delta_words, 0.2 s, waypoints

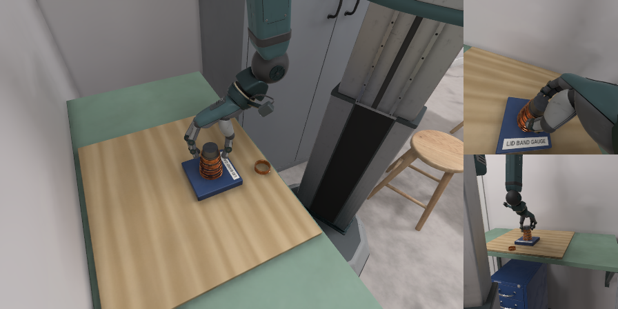R -38 461 436, -4 96 -26, -100 -4 2, 51, tips 15 14 124, 21 80 125, 4 80 125. Base. Camera 560, 2 73 68, 100 -2 0

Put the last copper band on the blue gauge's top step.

R right 0 open 4t500497500i500501500m500502500 B500500500
